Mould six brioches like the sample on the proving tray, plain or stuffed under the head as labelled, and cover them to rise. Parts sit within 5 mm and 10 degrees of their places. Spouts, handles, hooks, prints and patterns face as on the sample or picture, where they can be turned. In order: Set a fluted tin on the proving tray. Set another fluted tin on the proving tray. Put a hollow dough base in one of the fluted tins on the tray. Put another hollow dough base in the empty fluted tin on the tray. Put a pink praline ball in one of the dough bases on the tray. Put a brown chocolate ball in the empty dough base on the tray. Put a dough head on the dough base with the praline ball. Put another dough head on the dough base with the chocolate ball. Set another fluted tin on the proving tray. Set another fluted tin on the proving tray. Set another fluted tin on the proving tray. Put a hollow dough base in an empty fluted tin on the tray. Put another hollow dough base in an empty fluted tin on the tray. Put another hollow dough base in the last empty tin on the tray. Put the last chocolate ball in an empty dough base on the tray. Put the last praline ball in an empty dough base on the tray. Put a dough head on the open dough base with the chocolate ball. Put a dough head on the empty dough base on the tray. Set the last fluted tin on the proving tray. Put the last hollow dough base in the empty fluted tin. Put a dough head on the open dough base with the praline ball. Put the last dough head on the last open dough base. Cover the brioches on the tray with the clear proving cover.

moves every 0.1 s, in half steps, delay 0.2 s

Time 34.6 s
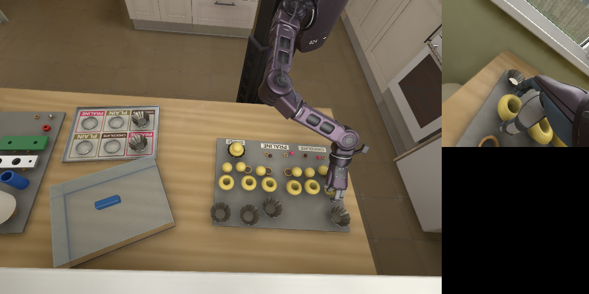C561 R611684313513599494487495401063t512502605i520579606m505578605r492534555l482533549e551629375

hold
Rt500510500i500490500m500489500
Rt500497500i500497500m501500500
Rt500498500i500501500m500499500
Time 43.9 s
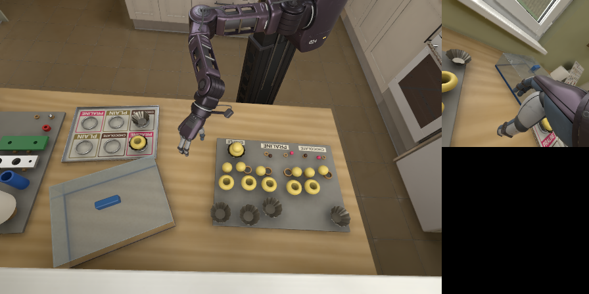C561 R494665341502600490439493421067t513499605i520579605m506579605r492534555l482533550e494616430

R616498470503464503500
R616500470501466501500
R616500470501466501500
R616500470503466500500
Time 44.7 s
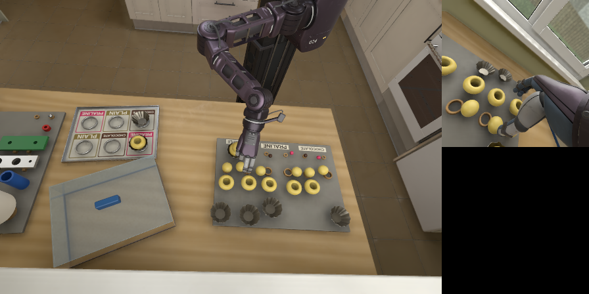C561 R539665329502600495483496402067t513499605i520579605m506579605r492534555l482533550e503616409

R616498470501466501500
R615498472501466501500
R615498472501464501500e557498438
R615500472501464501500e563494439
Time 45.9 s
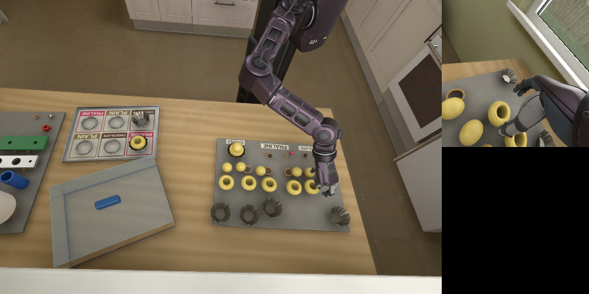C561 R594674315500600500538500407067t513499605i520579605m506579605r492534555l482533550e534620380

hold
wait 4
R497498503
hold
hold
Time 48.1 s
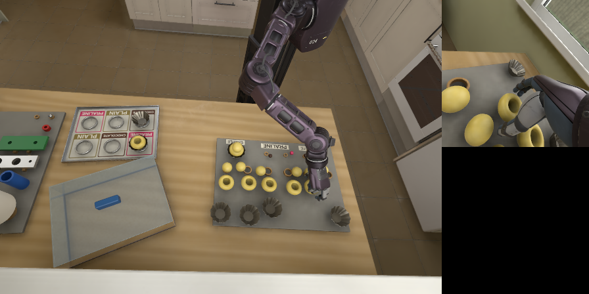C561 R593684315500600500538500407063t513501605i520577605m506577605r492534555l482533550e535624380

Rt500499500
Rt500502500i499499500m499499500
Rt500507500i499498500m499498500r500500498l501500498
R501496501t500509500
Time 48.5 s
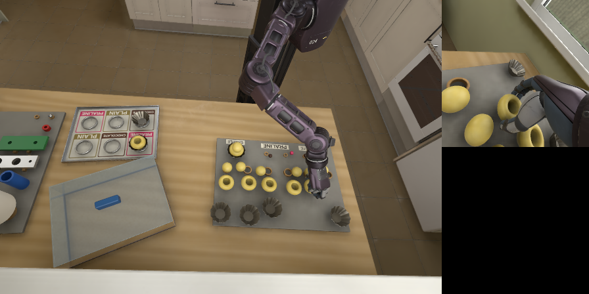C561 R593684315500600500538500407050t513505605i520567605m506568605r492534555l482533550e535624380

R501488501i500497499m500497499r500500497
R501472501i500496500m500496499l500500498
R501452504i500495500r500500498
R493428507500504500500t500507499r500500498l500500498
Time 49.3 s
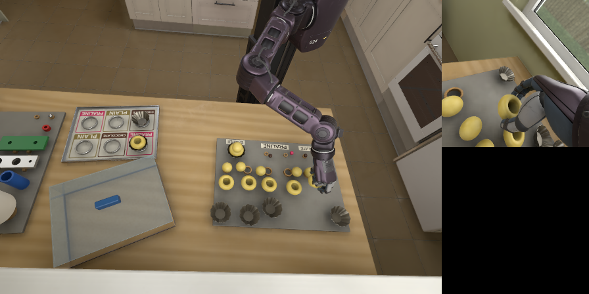C561 R589667317500600500530500405046t513509604i520567605m505567605r492534550l482533545e530618382

R392486550500538500500
R390496551500540500500t500508499i500495499m500495499r500501499l500501499
R390498551501540501500
R390500551501538501500
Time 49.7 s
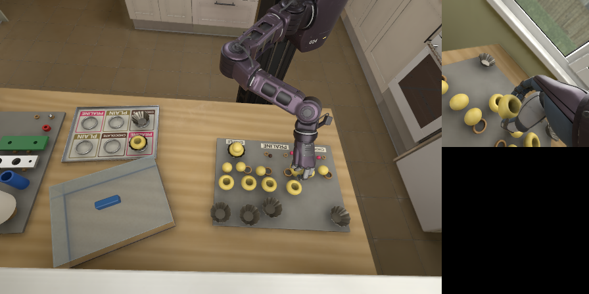C561 R569663325500600500505500400044t512509604i520566605m505567605r492535549l482534544e515616393

R389500550501538501500
R389500550500538500500
R392498550500538500500
R392498550501538501500
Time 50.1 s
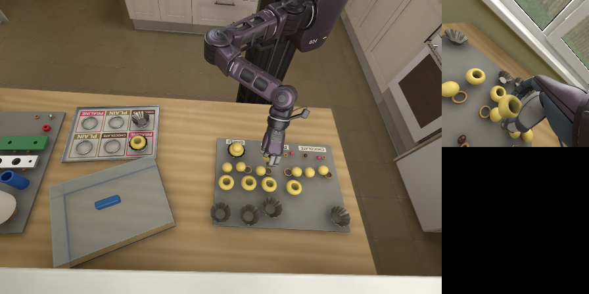C561 R546663335500600500479500402043t512510604i520565605m505566605r492535548l482535544e504616407

R393498548501538501500
R390500548500538500500
R390500548500538500500
R392500550501538501500e481470566
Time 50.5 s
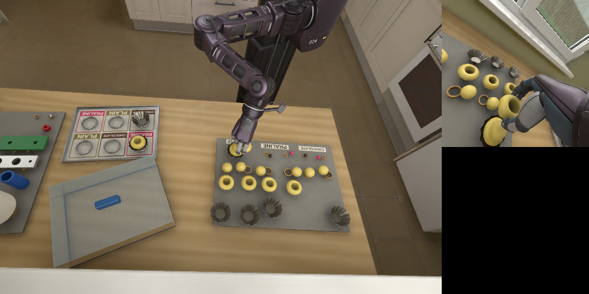C561 R525663344500600500454500411042t512510604i520565605m505565605r492535548l482535544e496615422

R392500550501538501500e487452561
R390498548501538501500e492442555
R392496547500538500500e495458549
R390496548499538501500
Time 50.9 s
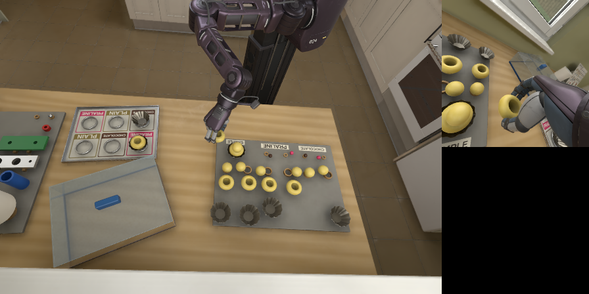C561 R503663354500600500433501426042t512510604i520565605m505565605r492535548l482535544e493608434

R393498548499538501500
R393500548501538501500
R392500547501538501500t501507500i499496500e498498524
R392500547501538501500e498504521
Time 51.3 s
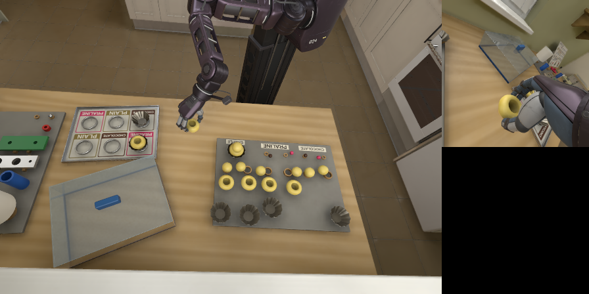C561 R481662363500600500416500446042t512510604i520565605m505565605r492535548l482535544e493603442

R392498547500538500500
R392498550500538500500
R393498548501538501500
R393502548500538503500
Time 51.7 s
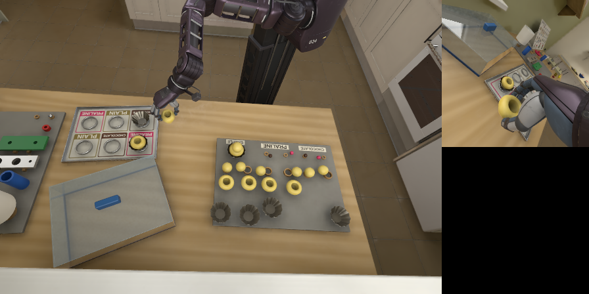C561 R459663372501600500405501469042t513511604i519565605m505565605r492535548l482535544e492603446

R393510545500538503500e499520479
R410530540501534501500
R440556525500524500500
R470566512500514503500
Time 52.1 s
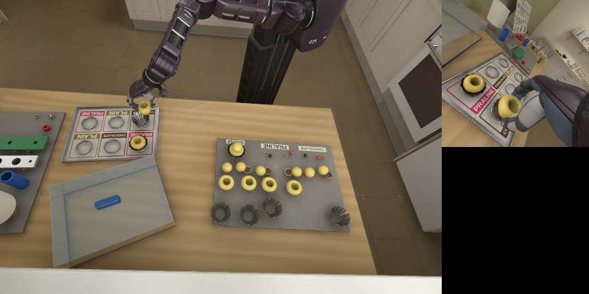C561 R438665382501600500400501494042t513511604i519565605m505565605r492535548l482535544e492606443

R491558503
R501538501
hold
hold
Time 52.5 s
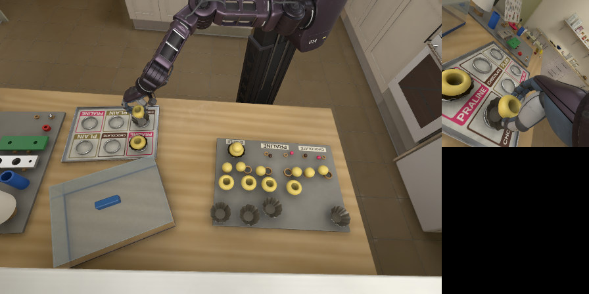C561 R433677383500600500400500501041t513511604i519565605m505565605r492535548l482535544e492610438

R504498499
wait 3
R504498499
R506498497
hold
hold
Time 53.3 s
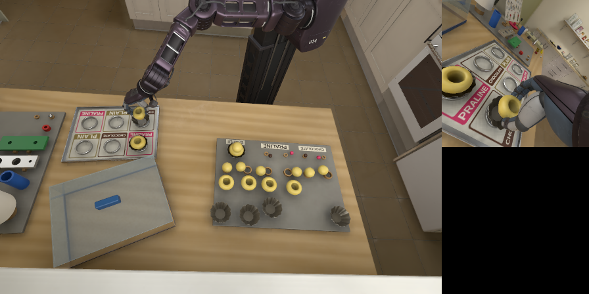C561 R433677383500600500400500500041t513511604i519565605m505565605r492535548l482535544e492610438

hold
R503514500
R500526500
R500530500e500520486
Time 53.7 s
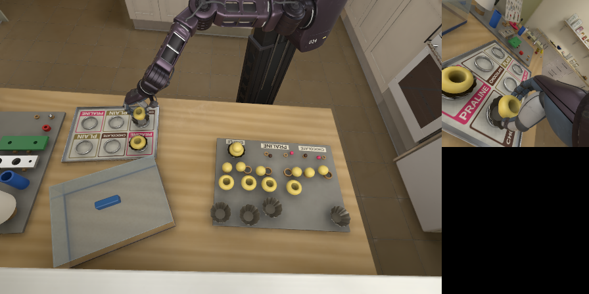C561 R434678383500600500400500500041t513511604i519565605m505565605r492535548l482535544e492610437

R500522500e500518489
R503512500
R504504501500500500500
hold
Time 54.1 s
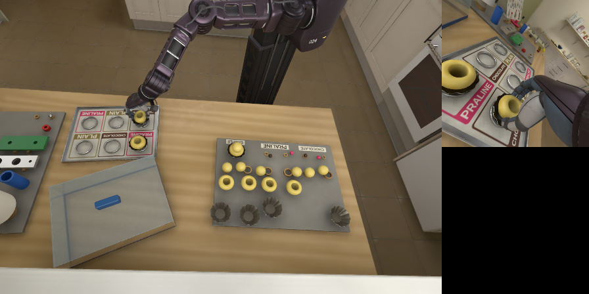C561 R433683383500600500400500500041t513511604i519565605m505565605r492535548l482535544e493613436

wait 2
Rt500503500i500498500m500498500
R503500500t499500500i500499500m500499500
Rt500498500i500502500m500502500
Rt500496500i500505500m500505500
Rt501490500i500513500m500512500r500500502l500500501
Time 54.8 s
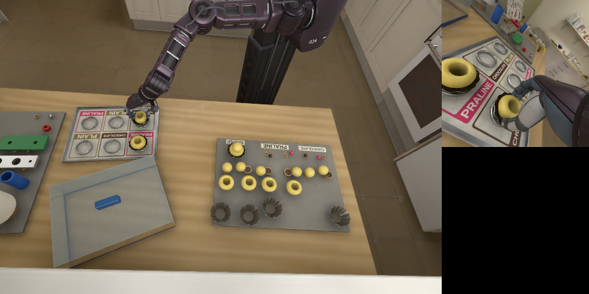C561 R433684383500600500400500500043t512510604i520565605m505565605r492535548l482535544e493613436

R504496499t500490500i500513500m500512500r500500503l500500502
R503494500t500493500i500509500r500499503l500500503
R503488500r500500503l501498504
R503472500
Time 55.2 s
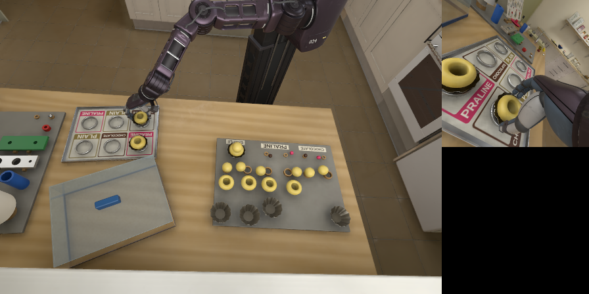C561 R433684383500600500400500500064t513500605i520578606m505577605r492535550l482535545e493613436

R503458500r500500502
R503452500l500500502
R504458501r500500502
R504472499r500500501
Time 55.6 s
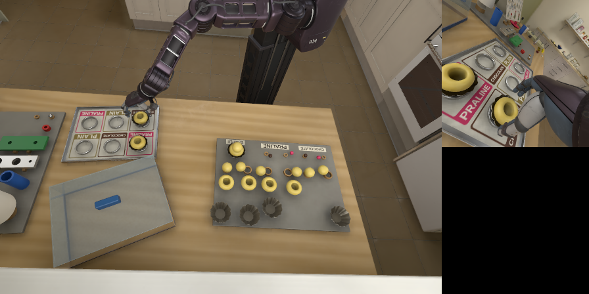C561 R433678383500600500400500500068t512499604i520579605m505579605r492535553l482533549e492610438

R503488500
Rr500499501
hold
hold
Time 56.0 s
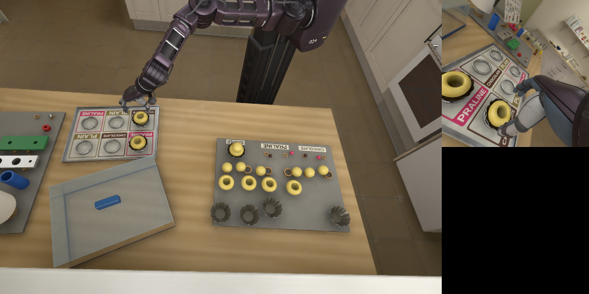C561 R433673383500600500400500500068t512499604i520579605m505579605r492535555l482533550e492609438

R520478492500494500500t500512500i500489500m500488500
R541460482500486500500e498488521
R573462468500474500500t500511500i500490500m500488500
R598480457500464500500t500510500i500489500m500489500
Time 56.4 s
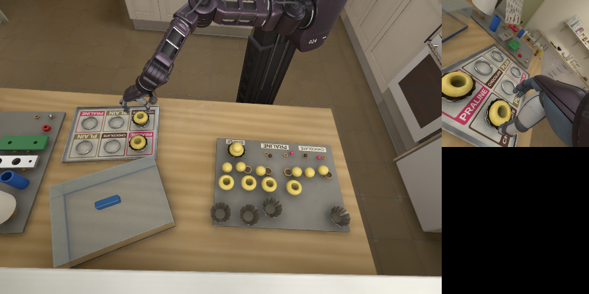C561 R436670381500600500400500496051t512507605i520571606m505570605r492534555l482533550e492607441

R614494451500458500500t500509500i500495500m500495500
R617500451500458500500t500503500i500495500m500495500e500496506
R618500452501460499500t500503500i500496500
R619500453500460497500
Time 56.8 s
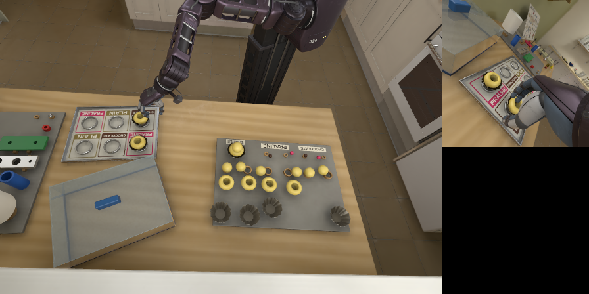C561 R456668373499600500404499471033t512517605i520563606m505562605r492534555l482533550e492604444

R621500458499458499500t501507499i500495499m500496499r500500498l500500498
R621500460499458499500t500502500i500498500m500499500r499500500l501500500e500506486
R619498462500458500500i500501500e500510480
R619498462500458500500i500502500r500500501l500500501e502510470
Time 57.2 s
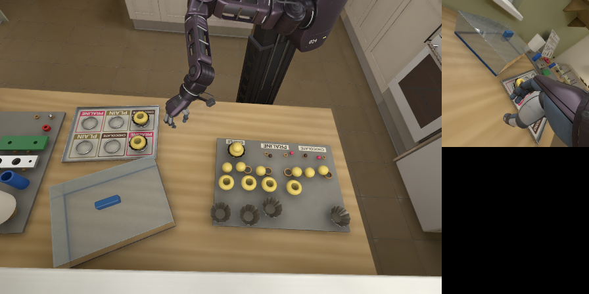C561 R480668364500600500416500445025t513521604i520558605m505558605r492534554l482533549e492604443

R622500465501458499500m500501500e503508466
R623500469501460499500e503510463
R622500470500460500500e505512459
R622500473500458500500e508514453
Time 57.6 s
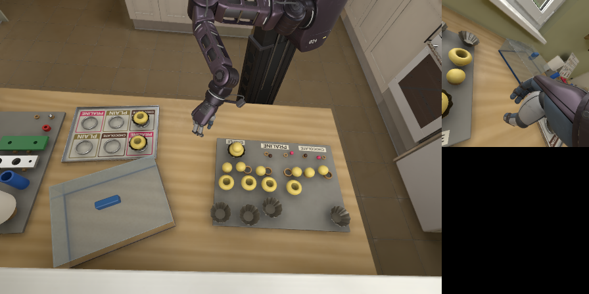C561 R503668357500600500435500424027t513519605i520560605m505559605r492534555l482533550e493606436

R623500475500458500500e511518448
R623500477500460497500
R625498479500460497500
R625500482500458500500
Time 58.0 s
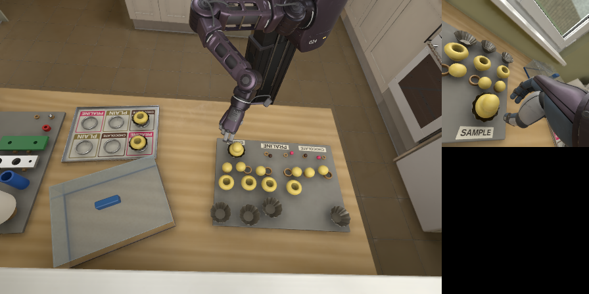C561 R527668352500600500458500409028t513519605i520560605m505559605r492534555l482533550e495609426

R626500483500458500500
R625500485500458500500
R626500486500458500500
R626498489499458499500
